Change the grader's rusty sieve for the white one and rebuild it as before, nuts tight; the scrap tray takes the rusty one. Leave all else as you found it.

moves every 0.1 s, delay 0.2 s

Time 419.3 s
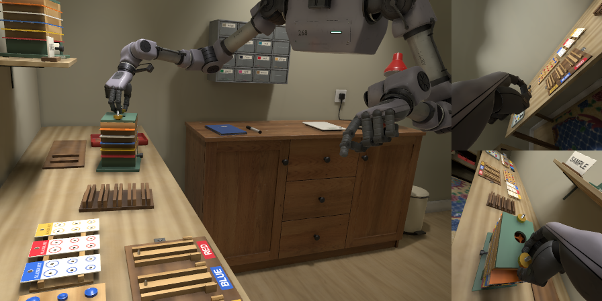C515 R408553573499600501490501401030t514524624i522568625m505569625r489540562l473538557e482506630 L572545412490585449582536544000t532422594i526390621m505460564r489462559l473464554e657532496

R501499499500460499500t500505500i500499500m500495500
Rt500502499i500496499m500499499
R502500501t500510497i500495498m500497498r500500499l500500499
R501500500501502500500t501516496i499492498m500495498r500500497l500500497
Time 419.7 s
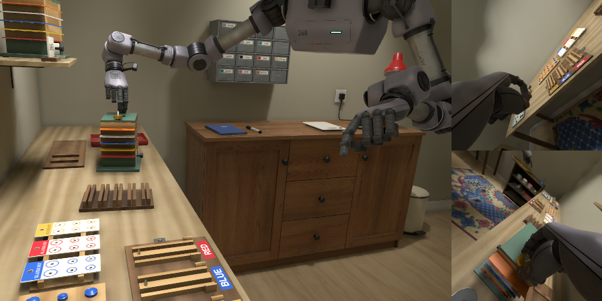C515 R408552573499600499543499410025t515526625i522566626m505565625r489540566l473538560e473503611 L572545412490585449582536544000t532422594i526390621m505460564r489462559l473464554e657532496

R500501500501517500500t502518495i499492498m500493497
R499500500501538500500r500500497
R500500500500550500500r500500497l500500498
R500500499499552500500m500492498l500500498
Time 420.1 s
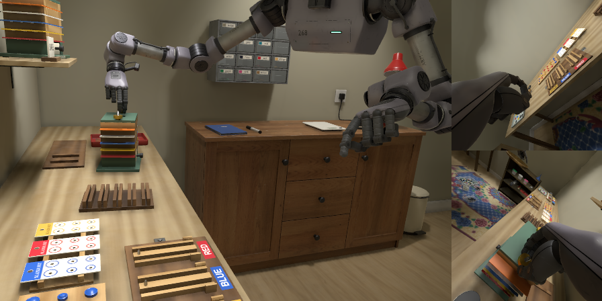C515 R408553573500600501507501400021t515529624i522565625m505565624r489540562l473538557e477505621 L572545412490586449582536544000t532422594i526390621m505460564r489462559l473464554e657532496

R499501498499551500500r500500497l500500498
R499500498499552501500r500501497l500500498
R499500498499552501500
R499501498500553501500m500493497r500501498l500501498
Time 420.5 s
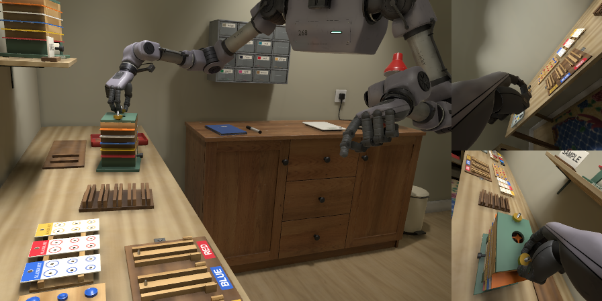C515 R408552573501600500436501423021t515528624i522564625m505565625r489540558l473538554e488507638 L572545412490586449582536544000t532422594i526390621m505460564r489462559l473464554e657532496

R498501498500555501500
R498500498500555501500
R498500499501556501500r500501499l500501498
R498500499501557500500
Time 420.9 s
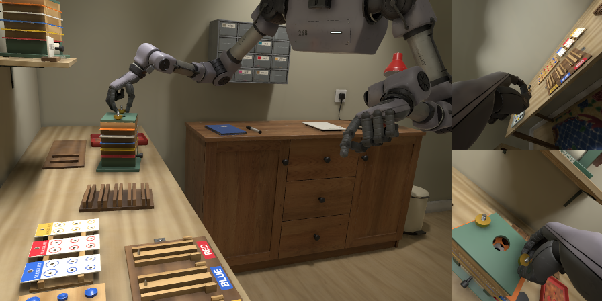C515 R408553572500600499402500482021t514528624i522563625m505565625r488541557l473539553e496522626 L572545412490585449582536544000t532422594i526390621m505460564r489462559l473464554e657532496

R498500500501556500500
R498500500501556500500t505517495r500501499l500501500
R499500500502545500500
R499500499502524499500
